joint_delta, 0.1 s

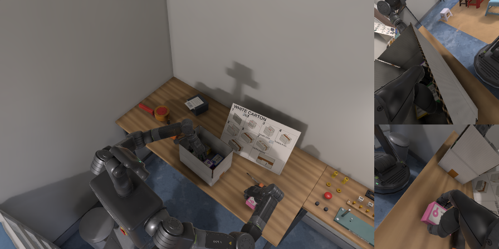R joints 51 41 -45 61 86 -85 -83, 509 -322 833, 0 -14 -99, 0 99 -14, 50, tips 15 13 124, 21 78 126, 4 79 125, -12 78 122, -27 77 109. L joints 51 24 -47 83 72 -86 -48, 482 89 881, -1 14 -99, -1 99 14, 71, tips 15 -4 125, 21 -91 125, 4 -90 125, -13 -90 121, -27 -91 108. Torso joints 329. Base. Camera -128 -521 2273, 42 46 -78, 71 -70 -3

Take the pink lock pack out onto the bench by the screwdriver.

R496497500495498506494485t499518497i501490498m500495499r499497499l500499500 L495500498498497507495495t500495500i500504500m500503500r500500500l500500500 B500500500
